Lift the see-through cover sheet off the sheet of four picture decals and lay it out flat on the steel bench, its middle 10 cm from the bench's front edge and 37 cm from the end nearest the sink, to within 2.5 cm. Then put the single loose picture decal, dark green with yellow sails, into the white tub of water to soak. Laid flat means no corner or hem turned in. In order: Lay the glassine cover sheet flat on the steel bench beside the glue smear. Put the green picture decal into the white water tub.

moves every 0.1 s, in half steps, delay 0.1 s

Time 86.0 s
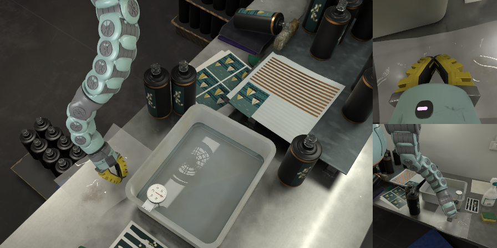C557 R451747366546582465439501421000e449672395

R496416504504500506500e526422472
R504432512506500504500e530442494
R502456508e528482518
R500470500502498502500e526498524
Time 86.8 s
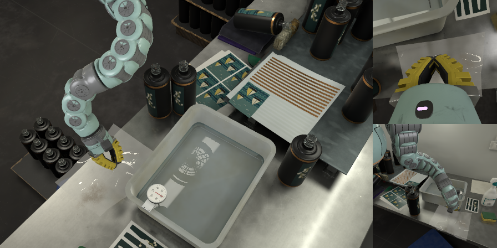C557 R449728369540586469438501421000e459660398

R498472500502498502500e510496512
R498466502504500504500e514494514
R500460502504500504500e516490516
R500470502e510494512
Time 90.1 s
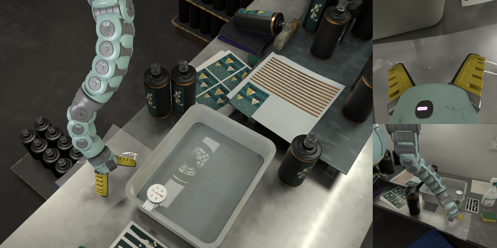C557 R451752363546582465439500421087e446678399

R498514500
R498512502
R498510502
R500508504
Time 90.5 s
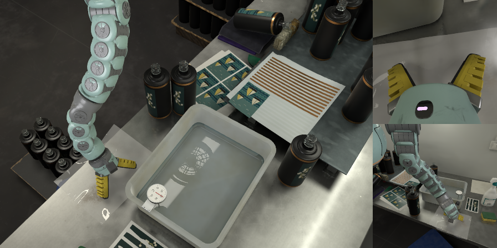C557 R451754363546582465439500421087e443679400

hold
R502506502
R504506500
R506506500
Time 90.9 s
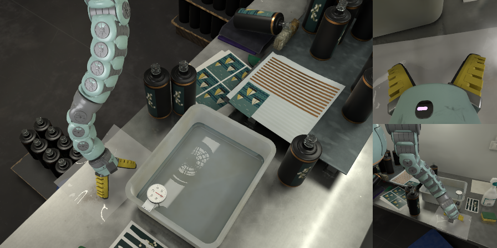C557 R451754363546582465439500421087e444679400

R508506498
hold
hold
hold
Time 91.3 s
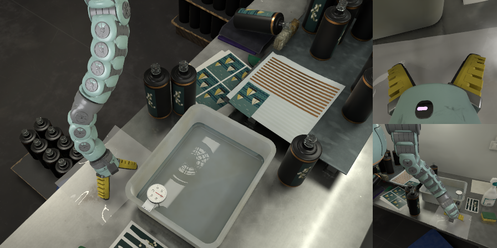C557 R452754362546582465439500421087e444679400

hold
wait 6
R500484502
R502464502e534468474
R504442498e538448462
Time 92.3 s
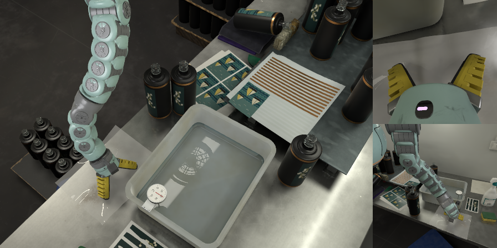C557 R452752363545582465439500421087e448676398

R504432498e532440464
R504452502
R504482502502500498500
hold
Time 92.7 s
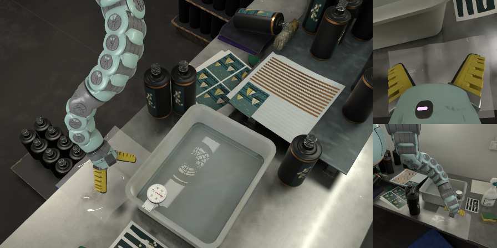C557 R452741362545582465439500421087e452667393

hold
hold
hold
hold
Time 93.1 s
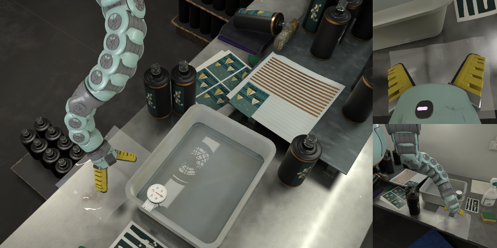C557 R452741363546582465439501421087e452667393

R502476496502500502460
R506456494502500504460
R510452492502500504460e526462498
R508466500504500504500e526480510
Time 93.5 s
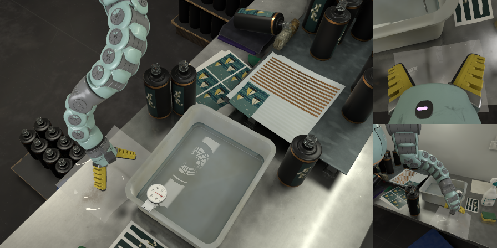C557 R453734362544583466439500421087e455661392

R508468498504500504500e528492518
R506466494502500504500e526500522
R508464490e524498522
R506466492502500502500e518496516
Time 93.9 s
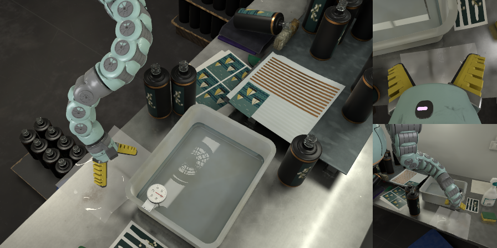C557 R454728362541585468439500421086e461660396

R514462494504500504500e524494518
R522452496504502504460e530492522
R528446494504502504460e532488522
R532446496506502504461e532484520
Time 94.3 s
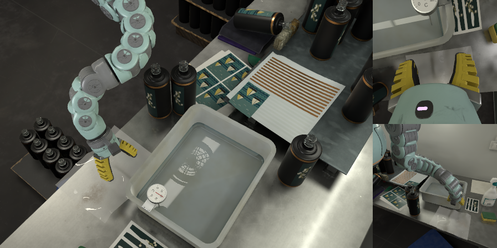C557 R457718361539587470438501421059e466658401

R546448502508502504500e538482526
R560452508510504502500e542484532
R578458514512504502500e546490540
R590464518512508502500e546498548
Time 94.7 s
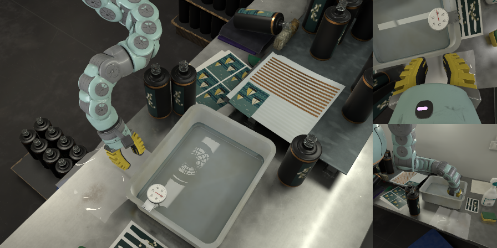C557 R468708363535590476436504423029e474654407

R602470522514508500500e542502550
R608478528516508500500e538504546
R608480532516510500500e536502542
R606482538516512498500e536494538
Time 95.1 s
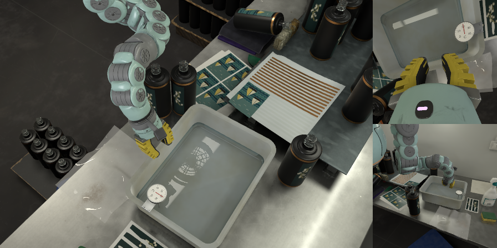C557 R489703369532593482431510428029e482655417

R600488548518512496500e532492538
R594494556520512494500e526494538
R586498564520514494500e520500540
R580500572522516492500e514502542
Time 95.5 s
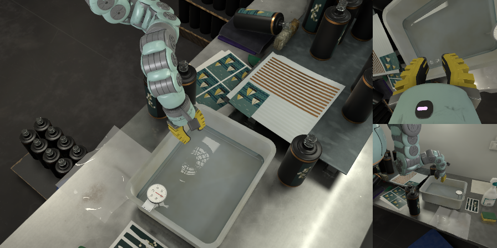C557 R508701380534594492425521437029e488654425

R574506580524516490500e508502546
R568514584524516488500e500508546
R560522588526514488500e490516546
R550530592526514488500e486522544
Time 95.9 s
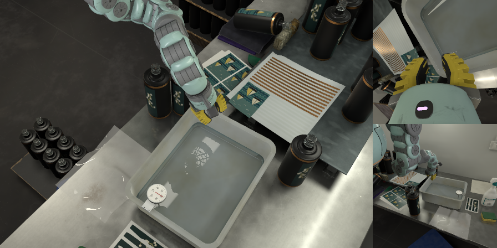C557 R522704398540592504421536451029e488655434

R534540592528512486500e478522544
R516550586526510484500e466532540
R504550570522508486500e466532532
R496544556518504490500
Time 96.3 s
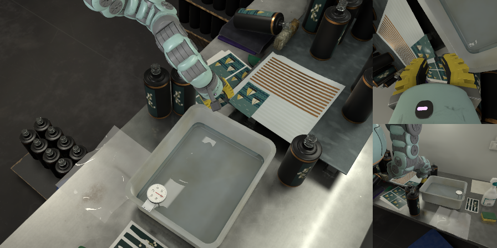C557 R526713415548586517422551465029e483661442

R498526532512502492500
R498512514
hold
hold
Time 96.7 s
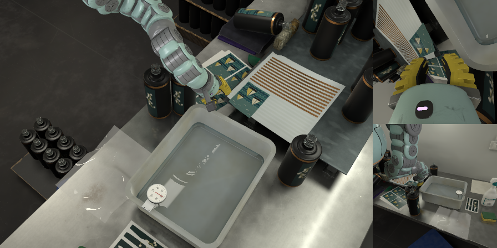C557 R526717420552583521423556468029e481663444

hold
R506504502500506502496
R514510506498510506500
R518512508498514508500
R520512508498514508500e504502512
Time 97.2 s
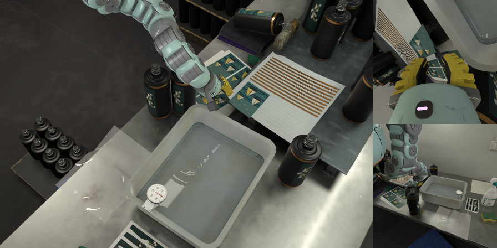C557 R528718421550585518420553473027e482662445

R520512508498514506500e502506510
R520514508496514506500e502508510
R518522510498512506500
R518528508498510506500
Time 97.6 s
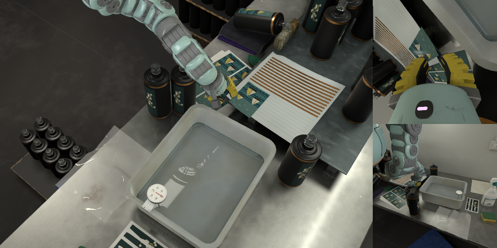C557 R532722423547587511415549480027e483664447

R514532504
R510530502
R502520500
hold
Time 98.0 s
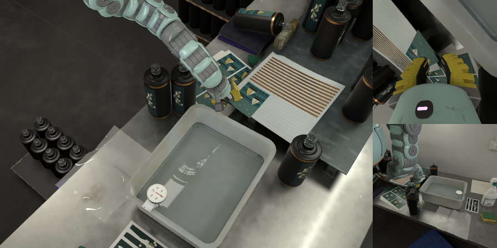C557 R535728424546588510414547481027e484666445

hold
hold
hold
R500504500
R500508500
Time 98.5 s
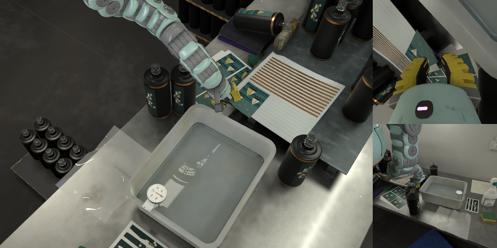C557 R535728424546588510414547481027e484666445

R500512500
R500512502
R500512504
R500512504
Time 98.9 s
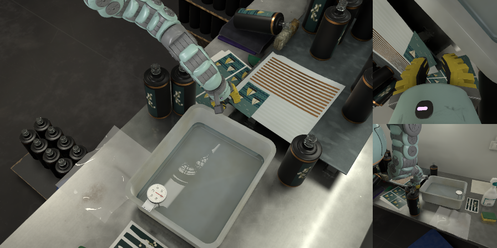C557 R535730424546588510414547482027e484668445

R500512502
R500512502
R500512502e506498500
R502510500e508496498
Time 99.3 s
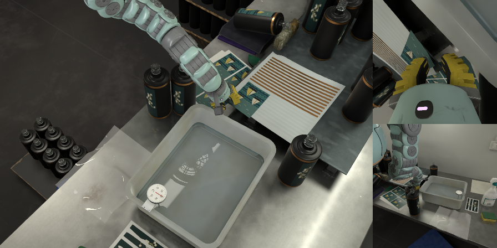C557 R535733425546588510414547482027e484668444

R504508500e508494498
R502506500e504498498
hold
hold
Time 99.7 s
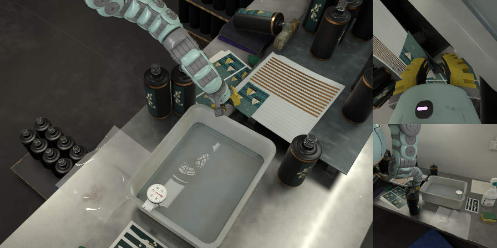C557 R535734425546588510414547482027e485668444

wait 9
R500502504500500500473
R502504506
hold
R500500500
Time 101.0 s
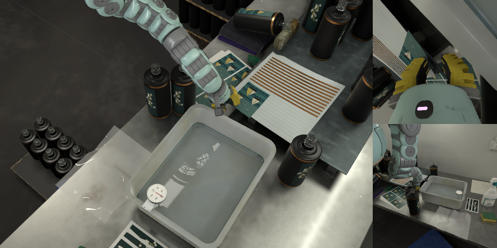C557 R536735426546588510414547482023e485668444

hold
hold
hold
hold
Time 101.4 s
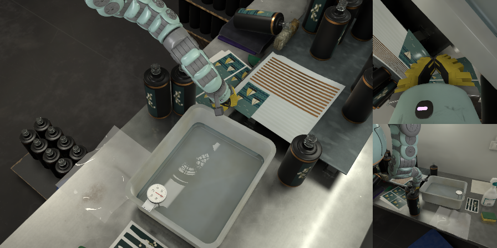C557 R536734426546588510414547482000e485668444

hold
hold
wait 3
R502492500
R502486502
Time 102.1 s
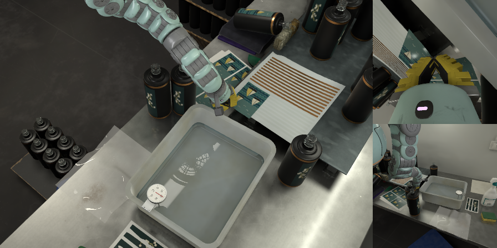C557 R536734426546588510414547482000e485668445

R504482502
R504482504
R504482502
R504482504
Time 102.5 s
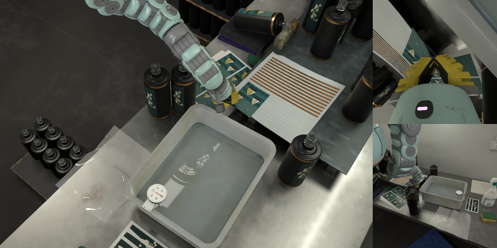C557 R536730426546588510414547481000e486665446

R504482502
R502484500e498496504
R502490500e496502502
hold
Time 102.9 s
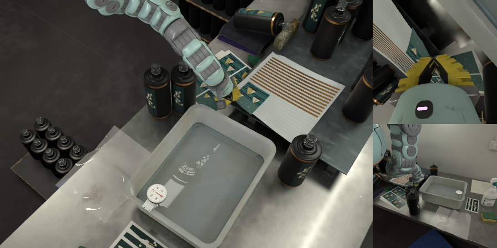C557 R537727426546588510414547482000e486664447

hold
hold
hold
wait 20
R500500502496496502500
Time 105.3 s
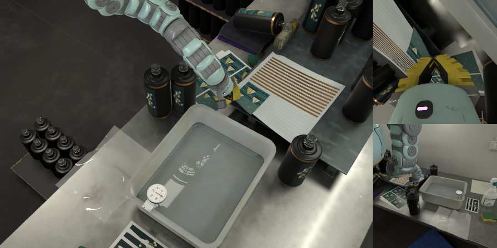C557 R537727426546588510414547481000e486664447

R502500502492494506500
R504500504490492506500
R504502502490490506500
R502502502490490506500
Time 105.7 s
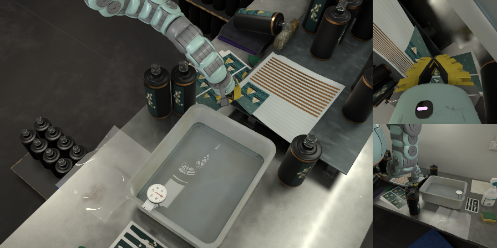C557 R537727427542590507414543473000e487664448

R504500502490490506500
R504500504490490506500
R504500502490490506500
R502500502490490506500
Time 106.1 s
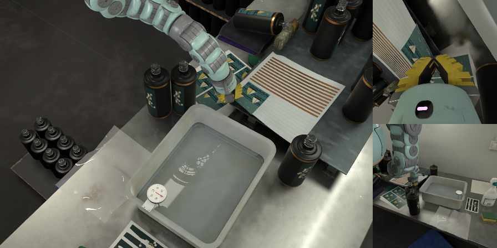C557 R538727427538592503414537464000e488663448

R504500504490490506500
R502502506490490508500
R504502504490490508500
R504502504490490506500
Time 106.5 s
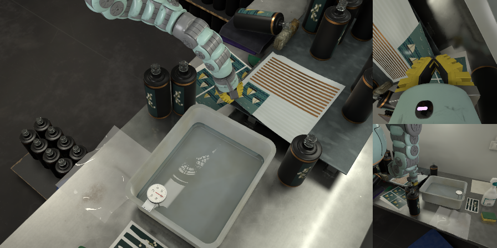C557 R539728428533594499415529455000e489663448

R504500502490490506500
R504500504490490506500
R504500504490490506500
R502502504492490506500
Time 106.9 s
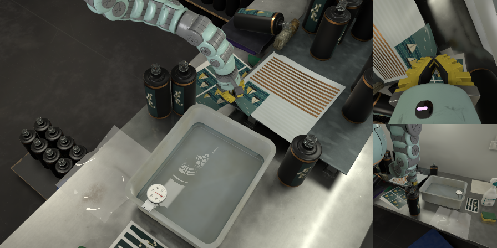C557 R540728429530595494418522447000e490663449

R502502504492490506500
R502502504490490506500
R504502504490490506500
R504500504490490506500
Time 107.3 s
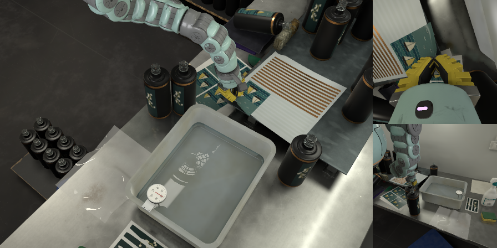C557 R540728430526596490421515440000e491664449

R504500504490492506500
R504502506490490506500
R504502506490490506500
R504500506490490506500
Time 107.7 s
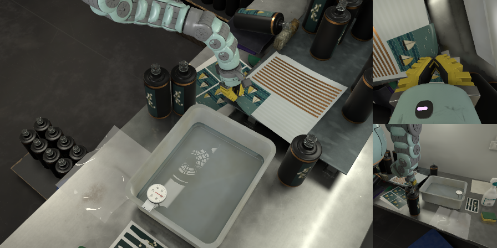C557 R541729431523596484425507434000e492664449

R504500504490490506500
R504500502490490506500
R504502504490490508500
R502502506490490508500
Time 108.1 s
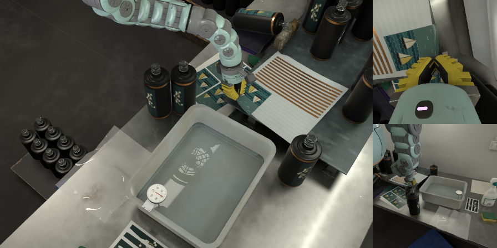C557 R541729432519596479430498428000e494664449

R504500506492490506500
R504500504492490506500
R504500504490490506500
R504502506490490506500
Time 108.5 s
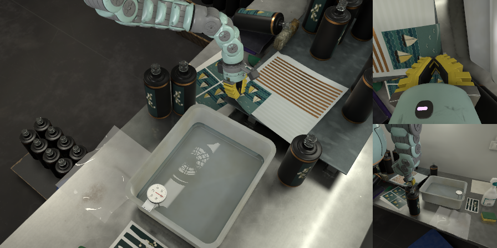C557 R542729433517595474436490424000e496664449

R502502506492492506500
hold
hold
hold
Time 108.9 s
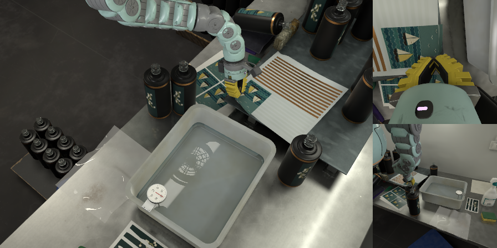C557 R542729433516594471439486422000e497663449

hold
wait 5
R492506490
R484510480
R478514474
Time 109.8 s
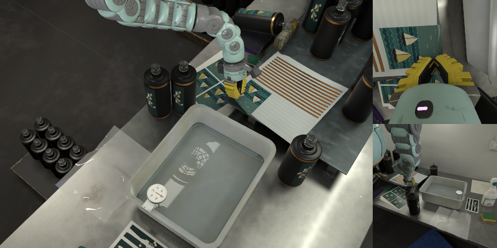C557 R541730431516594471439486422000e495664449

R480512474
R478510474
R480508474
R480506474
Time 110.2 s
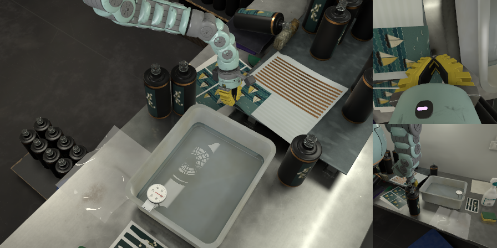C557 R537732426516594471439486422000e492666449

R482504476
R488502486
hold
R500500500
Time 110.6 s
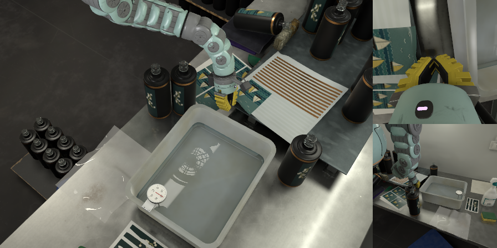C557 R534733423516594471439486422000e490667449

hold
hold
hold
hold
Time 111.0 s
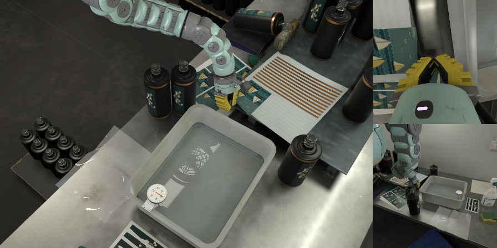C557 R534733423516594471439486422000e490667449

hold
hold
hold
hold
